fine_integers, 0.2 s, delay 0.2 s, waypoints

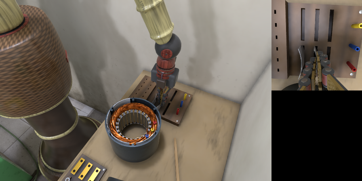R 558 -278 60, 0 1 -100, 75 -67 0, 1. Camera 335 -710 684, 16 63 -76, 95 -29 -4
55820,-27829,6038,-28623,-12829,-41,78

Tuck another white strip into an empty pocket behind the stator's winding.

55817,-27829,9038,-28769,-12689,12,1
